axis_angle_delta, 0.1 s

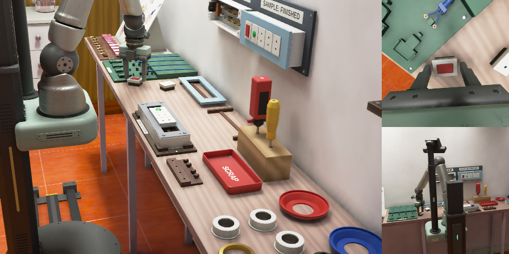R 329 239 31, 0 0 -100, 80 -60 0, 61. Base. Camera -59 -1523 619, 30 86 -40, 95 -32 3

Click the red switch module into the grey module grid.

position: 0.0 0.0 -0.4
base: 0.0 0.0 0.0
